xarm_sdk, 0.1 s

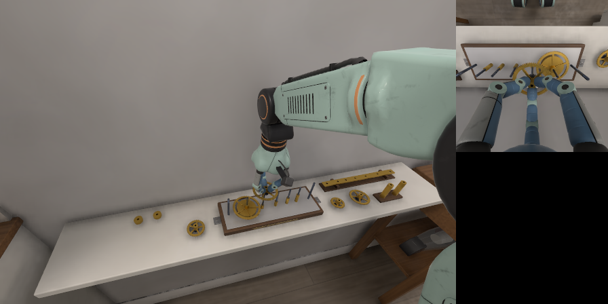R 409 -2 123, 0 -1 -100, 50 86 -1, 8, tips 0 -12 147, 11 6 146, -10 6 147. Base. Camera 65 190 558, 75 -18 -63, -23 -97 0
arm.set_servo_cartesian([408.9, -2.1, 122.9, -179.5, 0.4, 149.8])
arm.set_gripper_position(48)
arm.move_thumb(0.0, -12.1, 146.9)
arm.move_index(10.6, 6.4, 145.8)
arm.move_middle(-9.8, 6.0, 146.8)
base.move(0.0, 0.0, 0.0)

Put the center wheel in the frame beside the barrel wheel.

arm.set_servo_cartesian([408.4, -1.2, 120.9, -179.0, 2.1, 149.8])
arm.set_gripper_position(0)
arm.move_thumb(0.0, 0.0, 140.8)
arm.move_index(-1.2, -1.3, 139.0)
arm.move_middle(2.5, -4.6, 138.8)
